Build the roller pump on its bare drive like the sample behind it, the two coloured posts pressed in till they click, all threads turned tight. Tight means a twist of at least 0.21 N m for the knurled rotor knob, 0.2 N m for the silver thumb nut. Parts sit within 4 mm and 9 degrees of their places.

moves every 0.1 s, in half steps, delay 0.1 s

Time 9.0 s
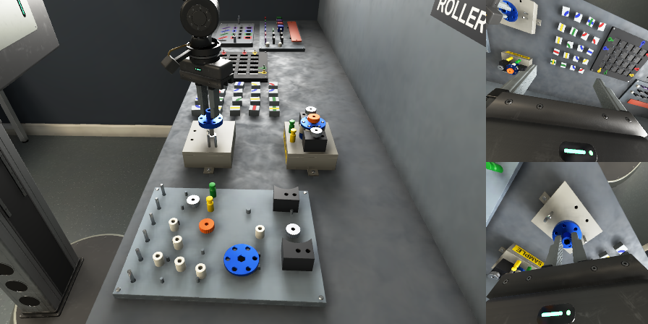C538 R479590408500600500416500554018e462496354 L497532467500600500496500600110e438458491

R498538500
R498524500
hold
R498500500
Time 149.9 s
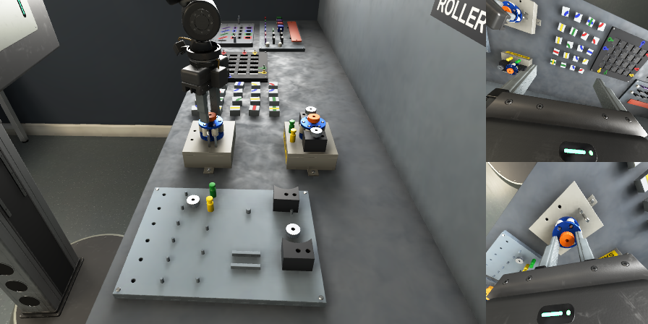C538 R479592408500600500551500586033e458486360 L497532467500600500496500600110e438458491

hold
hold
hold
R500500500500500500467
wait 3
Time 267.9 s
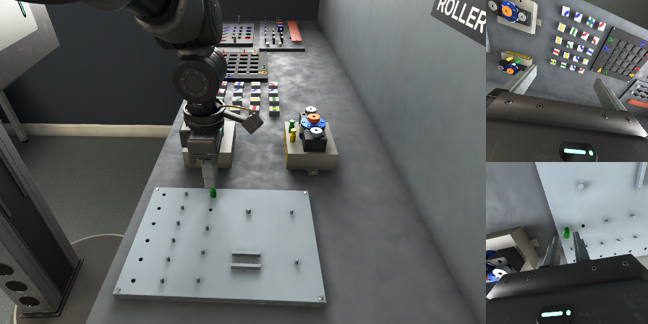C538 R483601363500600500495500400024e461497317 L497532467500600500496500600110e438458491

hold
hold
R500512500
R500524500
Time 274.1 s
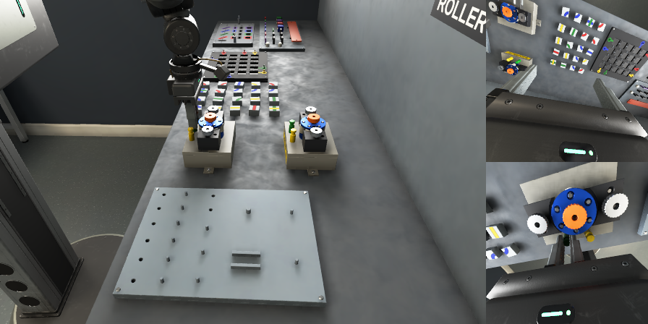C538 R468600414501600500495500400012e462500361 L496532467500600500496500600110e438458491

R498496500
R498494500
hold
hold
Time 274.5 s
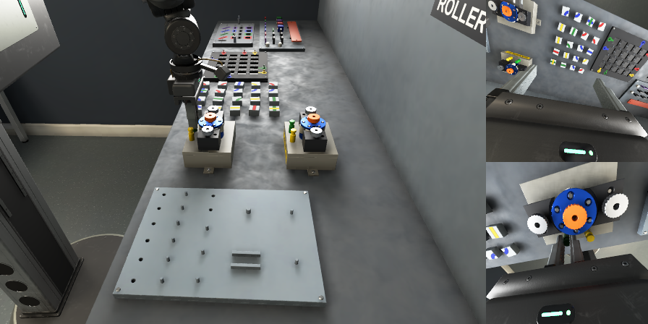C538 R468600414500600500495500400012e462500360 L497532467500600500496500600110e438458491

hold
R500496500500500500510
R500496500500500500508
hold
hold
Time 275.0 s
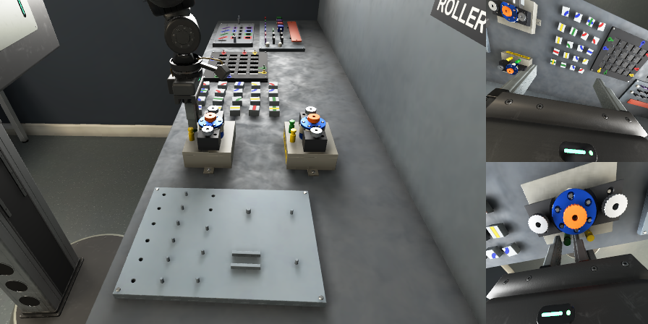C538 R468600414500600500495500400020e462499360 L497532467500600500496500600110e438458491

hold
hold
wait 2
R498502500
R498502500
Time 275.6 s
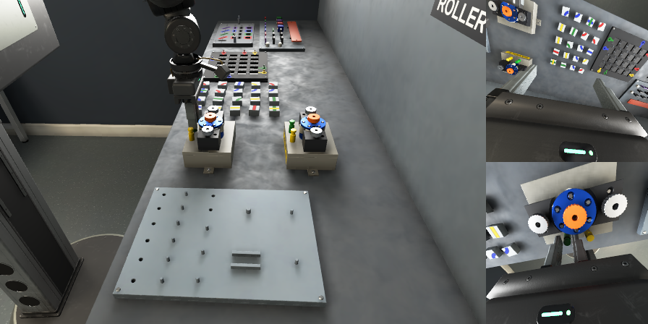C538 R468600414500600500495500400020e462499360 L497532467500600500496500600110e438458491

hold
hold
R498480500
R498456500
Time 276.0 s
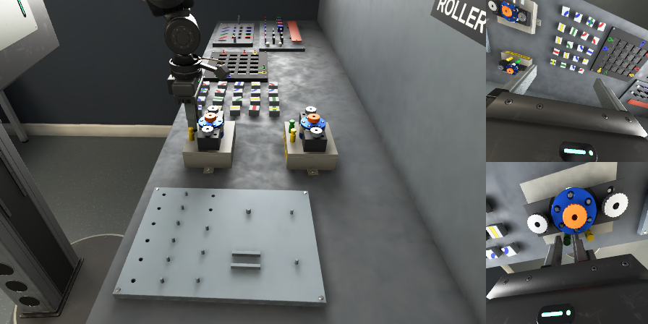C538 R468600414500600500495500400020e462500360 L497532467500600500496500600110e438458491

R500426500
R500408500500500500540
R500398500500500500540e480426490
R500400500500500500540e477428492
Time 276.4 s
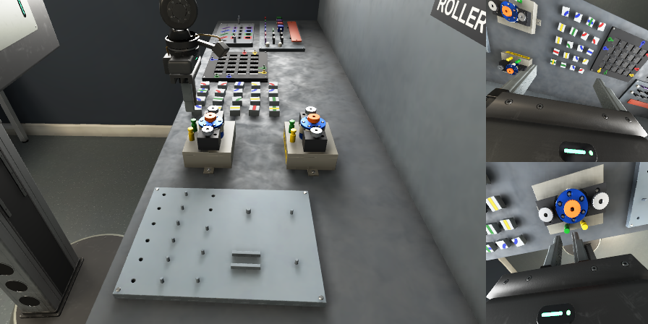C538 R468585414500600500495500400028e460491358 L497532467500600500496500600110e438458491

R500420500500500500540e479442494
R500442500500500502540
R500468500500500502540
R500488500500500500540
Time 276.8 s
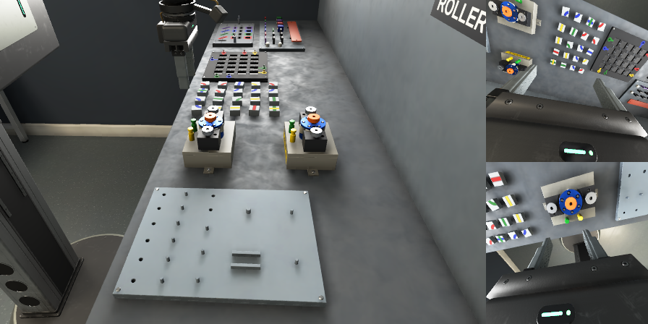C538 R468570414500600500495500400060e456479357 L496532467500600500496500600110e438458491

R500500500500500500540
R500502500500500500533
hold
hold
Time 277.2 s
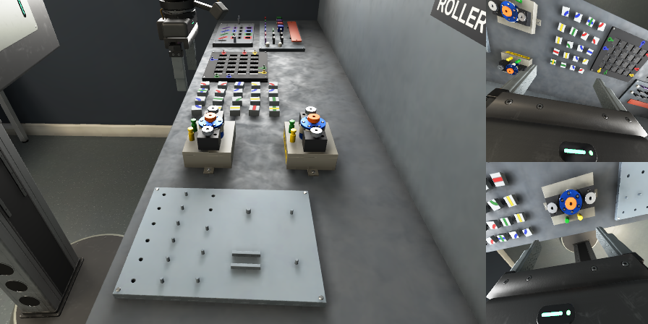C538 R468570414500600500495500400110e456478356 L497532467500600500496500600110e438458491

hold
hold
hold
hold
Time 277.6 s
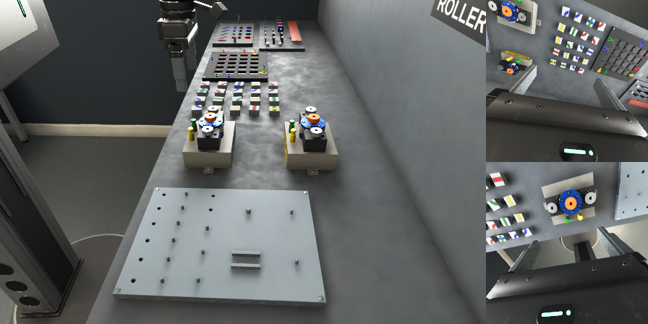C538 R468570414500600500495500400110e456478356 L497532467500600500496500600110e438458491

hold
hold
hold
hold
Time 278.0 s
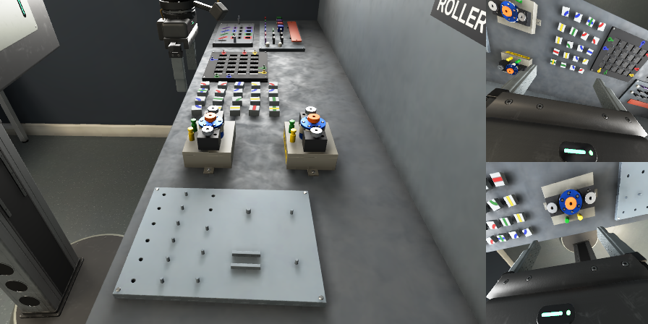C538 R468570414500600500495500400110e456478356 L497532467500600500496500600110e438458491

done
